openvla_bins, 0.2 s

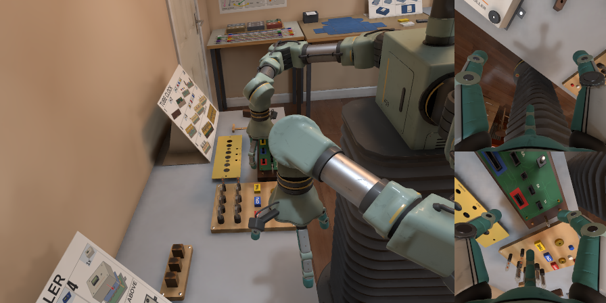R 121 16 1149, 11 83 54, 43 45 -78, 101, tips 0 -60 146, 50 29 146, -50 29 147. L 132 180 653, 11 83 54, -91 -14 40, 142, tips 0 82 147, 71 -41 147, -71 -41 147. Base. Camera 732, -11 -83 -54

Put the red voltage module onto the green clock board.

125 139 114 128 128 128 163 128 132 128 126 127 128 130 127 128 129 132 130 128 127 127 255 128 128 128 128 128 128 128 128 128 128 128 128
